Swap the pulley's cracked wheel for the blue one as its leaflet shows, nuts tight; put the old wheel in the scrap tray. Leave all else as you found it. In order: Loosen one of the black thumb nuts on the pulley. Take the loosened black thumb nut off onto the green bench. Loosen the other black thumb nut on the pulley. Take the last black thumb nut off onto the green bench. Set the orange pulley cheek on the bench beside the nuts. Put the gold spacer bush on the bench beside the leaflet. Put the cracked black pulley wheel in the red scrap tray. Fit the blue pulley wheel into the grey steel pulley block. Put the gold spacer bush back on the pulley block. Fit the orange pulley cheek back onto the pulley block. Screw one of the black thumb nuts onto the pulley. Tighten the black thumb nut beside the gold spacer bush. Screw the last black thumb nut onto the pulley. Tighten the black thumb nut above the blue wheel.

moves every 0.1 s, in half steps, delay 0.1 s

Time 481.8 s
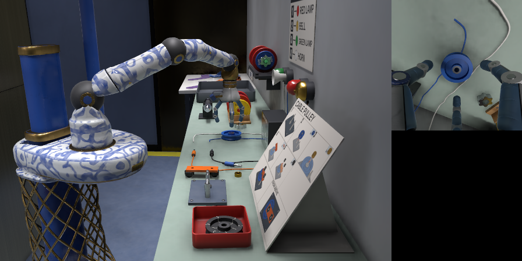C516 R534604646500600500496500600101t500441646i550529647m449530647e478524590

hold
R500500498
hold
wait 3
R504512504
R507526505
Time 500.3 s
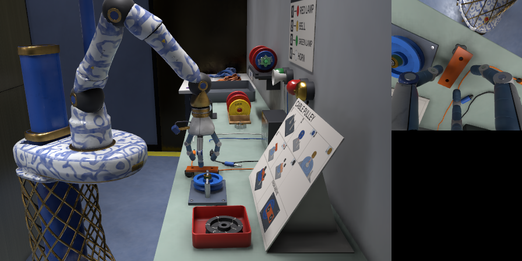C516 R502609543501600499513501599061t500461647i533519646m467519647e444490533

R500514500
R500528500t500503500i498499501m503499500
R500536500t500506500i496498501m504498500
R500532500i496498500m504497500
R498520500t500506500i495497500m504497500
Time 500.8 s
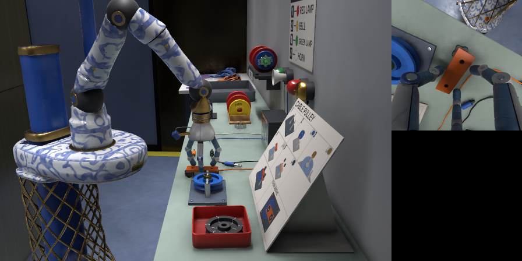C516 R502615543500600499513501599055t500465647i531518647m469518647e447492532

R500508500t500506500i495497500m504497500
Rt500501500m504497500
R500500500i501500500m505497500
Rt500505498i496497498m504497498
Rt500510497i493494497m506495497
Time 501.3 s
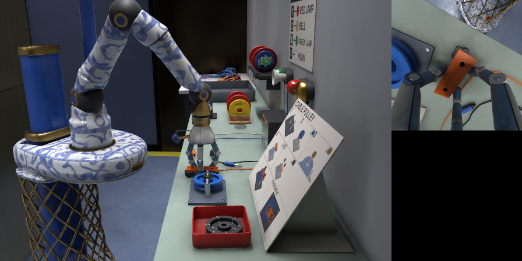C516 R502617543501600499513501599048t500467647i527517647m474516647e449493532

Rt500511497i491493497m506495497
Rm505494498
Ri495494498
Ri497494498m503493498
Ri498493498
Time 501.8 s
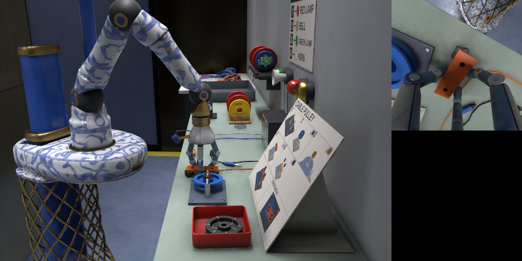C516 R502617543501600499513501599042t500468647i523516646m477516646e449493532

hold
R500496500i495495498m505495498
R500484500
R500468500
R500446498500502500500
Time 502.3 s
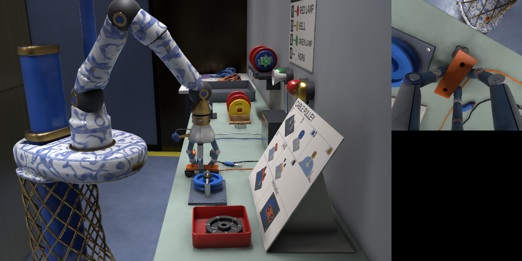C516 R502615543500600499513501599041t500468647i522516645m477516645e448492532

R501430492500508500500
R504434476500526500500
R507450453500550500500i497494498m503494498
R511474425500580502500
R515490406500602502500
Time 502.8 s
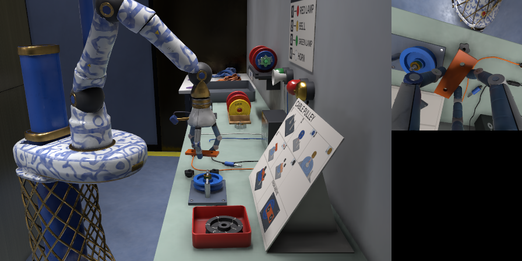C516 R503600536501600499538501592041t500468647i521516645m478516645e439486535

R516498398500612500500
R514500398500614498500
R513502402500606500500i498493498
R512506414500592500500
R508514441498564500500
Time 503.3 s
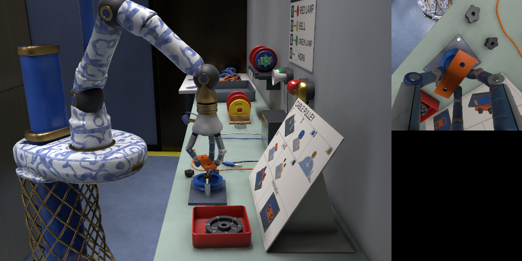C516 R506600510500600500598500520041t500468647i521516645m478516645e442489531

R505516467498536500500i496495498m504495498
R501512488498514498500
hold
hold
hold
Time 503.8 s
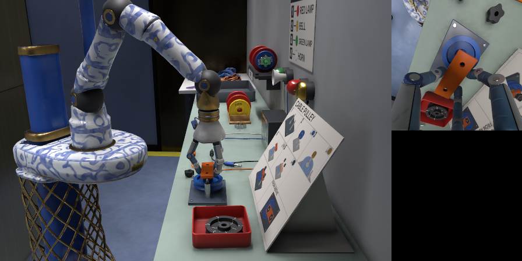C516 R507602504500600499600500495040t500468647i521516645m479516645e445492529

hold
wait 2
R500506502
R500514502
R500520500
R500522500
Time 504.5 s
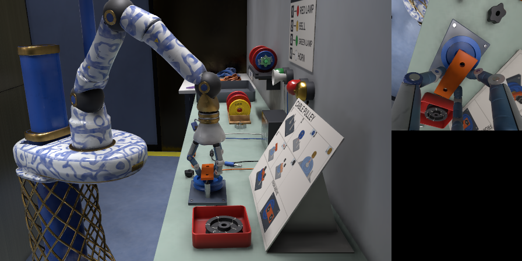C516 R507604504500600499600500496040t500468647i521516645m479516645e446493528

R500520500
R500518502
hold
R500504500
hold
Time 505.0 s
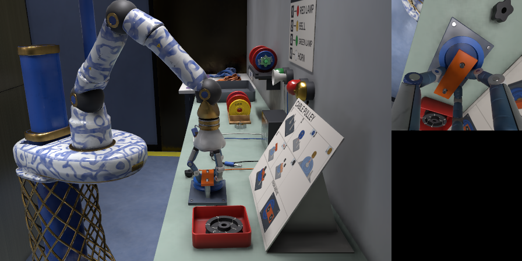C516 R507609504500600499600500496040t500468647i521516645m479516645e448495527

hold
R500500500500498500500t500507498i498495499m502496499
Rt500502500i499498500m501499500
Rt500499500i501500500m499500500
Rt500499500i501501500m499501500
Rt500498500i502501500m498501500
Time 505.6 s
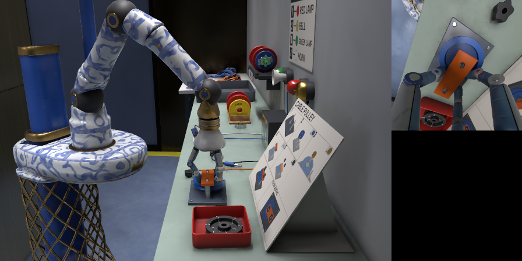C516 R507609504500600499600500497041t500467647i521516645m479516645e448495527

R500498500t500498500i503501500m497501500
R500488500t500495499i507503500m494502500
R498474500500498500500i509502501m492502501
R497460506500492500500i508502501m492502501
R494452517500482500500t500504500i501497502m499498502
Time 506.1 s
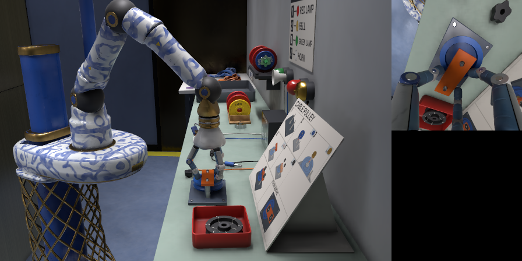C516 R507606504500600499600500497053t500462647i527519645m473518645e446494528

R484460538500458500500t500510500i498497501m502497501
R472476559500434502500t500510500
R463488578500414502500t500505500i496497500m504497500e462474518
R460496586500402502500t500503500i495497500m504497500
R457498591500398500500t500503499i496497499m504498499
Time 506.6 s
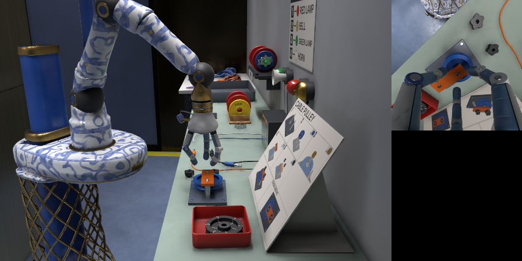C516 R502598516500600499591500541046t500471646i528516647m473516647e438487533

R459502590500398500500t500501500i498499500m501499500
R462510580502412502500t500502499i497498499m503499499
R470522565502426502500t500505499i493496498m506496498
R480542540502452502500t500501500i498499500m501499500
R490556523502474502500t500498501i502501501m499501501
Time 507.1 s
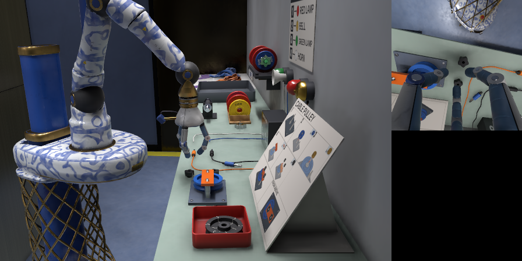C516 R492600538501600499531501595036t500474646i522513646m477513646e432482538

R497550508
R498534502500498500500m498501501
R498518502
hold
hold
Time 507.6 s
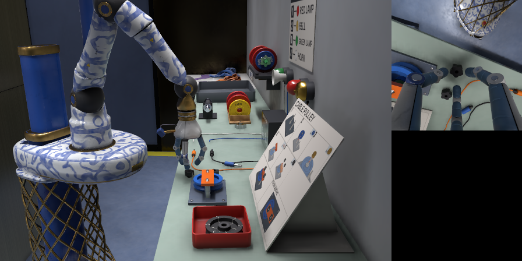C516 R491611541500600499519501598039t500473647i524514647m476514647e439486535

hold
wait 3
R500498498
hold
hold
hold
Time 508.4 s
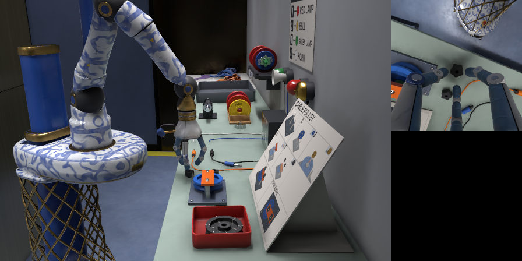C516 R491611540500600499519501598039t500472647i524514647m476513647e438486535

R500508498500496500500
R500516498500492500500
R500526500
R500532500500496500500t500503500i497498500m503499500
R500528500t500505500i495497500m505498500
R500520500
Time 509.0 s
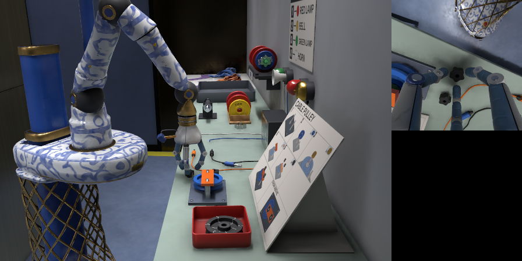C516 R491616540500600499515501599038t500473647i524514647m477513647e442489533

Rt500505500i495497500m504497500
Rt500505500i495497500m504497500
Rt500505500i495497500m504497500
Rt500503499i496498498m504497498
Rt500506497i491495495m509494495
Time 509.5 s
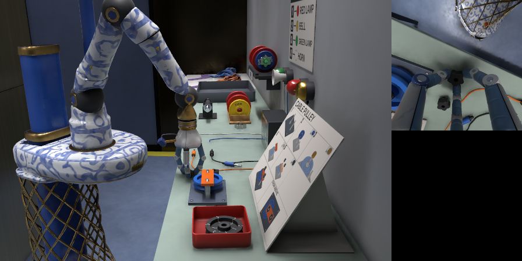C516 R491619540500600499514501599027t500479647i518511648m481511648e444490533

Rt500510495i486492492m514492492
Rt500511495
R500500500t500511495
R500498500
R500486500i488492493
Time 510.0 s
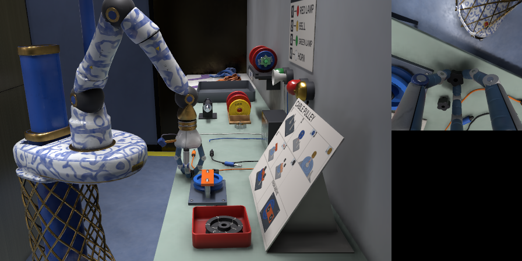C516 R491619540500600499514501599024t500479646i517510646m483510646e444490533

R500470500
R500448500
R500432498500498500500
R501424494500492500500
R507428487500480500500
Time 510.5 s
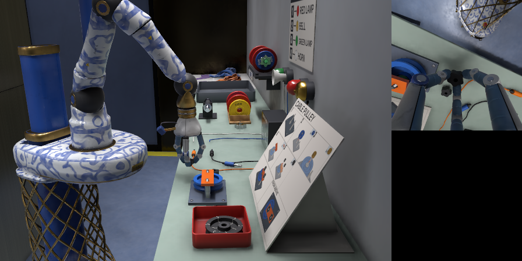C516 R491607540501600499513501599024t500479646i517510646m483510646e437485535

R517448472500450500500
R526470455500422502500
R533488443500402502500
R534496438500392500500
R532500439500390500500
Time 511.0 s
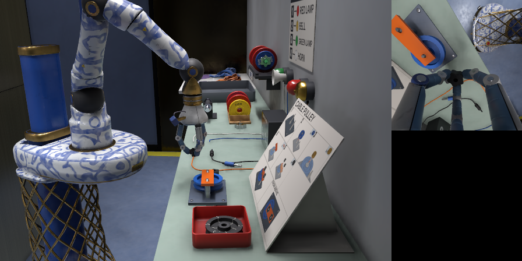C516 R496597530500600499454501589024t500479646i517510646m483510646e431485531

R534500436500390500500
R534502438500392500500
R531506445500402498500i488491494m512492494
R520512462500430498500
R510518479498462498500
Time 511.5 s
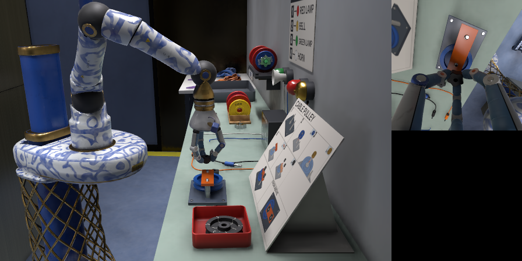C516 R504598514500600500401500516024t500479646i517510646m483510646e432497512

R503512494498486498500
hold
hold
hold
R500500500500500500500
hold
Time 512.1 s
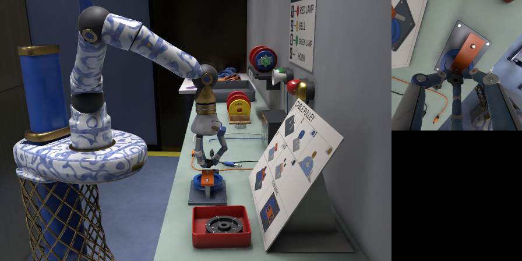C516 R505600513500600499400500506024t500479646i517510646m483510646e433499510

hold
R498506498
R496512498
R496514498
R498514500
hold
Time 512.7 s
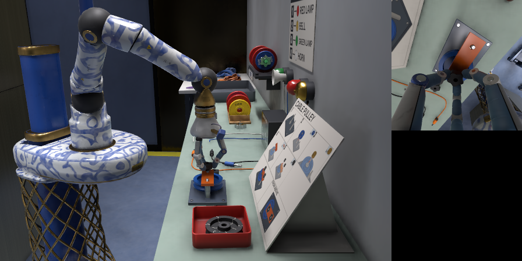C516 R504602512500600499400500506024t500479646i517510646m483510646e433500509

hold
R500502500
hold
Rt500511495i489491494m511491494
hold
R500502500500504500500
R500502500500532500500
R500502500500564500500e507492513
R502502500500592500500
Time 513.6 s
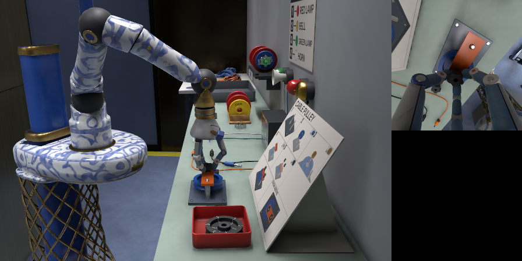C516 R504603512501600499401501514024t500479646i518509646m483510646e433500510

R502502500500608500500
R502502500500616500500
R502502500502618500500
R502504500502618500500
R502504500500618502500
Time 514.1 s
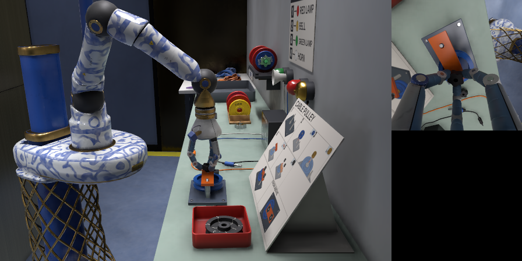C516 R505603513501600499453501588024t500479646i518510646m483510646e437495517

R502502498500616502500
R502504498500616500500
R502504498500616500500
R502504498500616500500
R500504496500616500500
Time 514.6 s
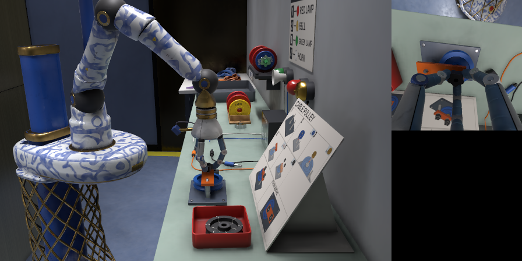C516 R505603513500600499553501585024t500480646i518509646m483511646e441492526

R500504496500618500500
R500504498500616500500i487492494m509490494
R500504498500616500500
R498504496500616500500
R498504496500616500500
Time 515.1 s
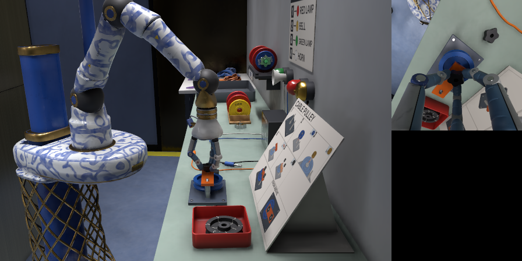C516 R505603512500600499600500497024t500479646i518509646m483511646e445490533

R498504498500616500500e510498519
R498504498500616500500
R498504498500618500500
R498504498500618500500
R498504498498618500500
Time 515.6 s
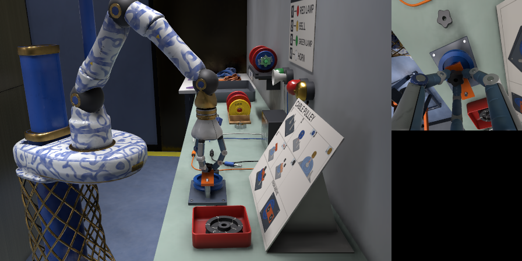C516 R505603512500600499548499412024t500479646i518509646m483510645e448489539

R496504500498614500500
R496504500500616500500
R498504500500618500500
R498504500498618500500
R498504500498618500500
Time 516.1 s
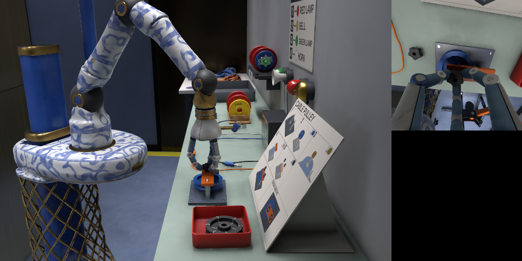C516 R505603512500600500448500415024t500479646i517509646m483510645e451489546

R498504500500618500500
R500504500500616500500
R500504500500614500500
R500504500500614500500i490492495m510491495
R500504500500602500500
